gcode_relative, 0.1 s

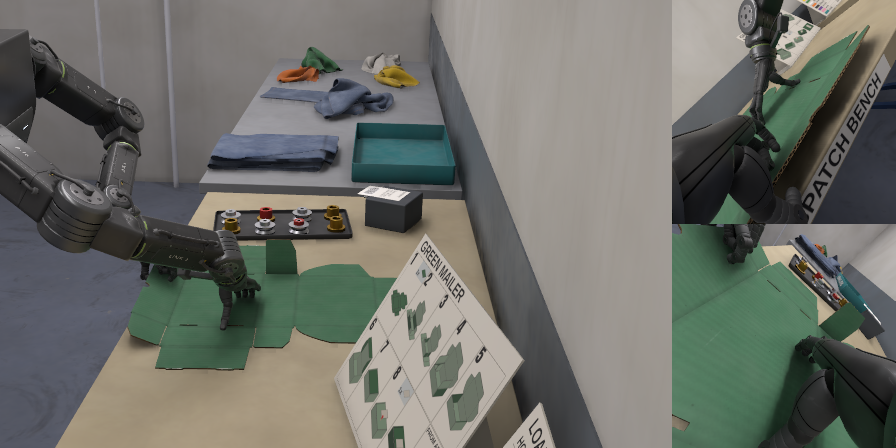R 533 -83 -4, 1 1 -100, 17 99 1, 81, tips 13 -32 88, 18 111 89, 5 113 88, -11 111 88, -26 106 69. L 373 48 8, 22 -14 -96, -82 51 -26, 29, tips 13 -11 91, 13 -68 91, 5 -37 62, -8 -34 56, -18 -33 50. Base. Camera 677 -1642 787, 4 93 -36, 100 -3 2

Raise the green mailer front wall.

T1 M100 (middle) -0.5 -1.0 0.5
T2 G91 G1 X2.8 Y0.0 Z2.9 A0.9 B1.4 C0.0 S29.2
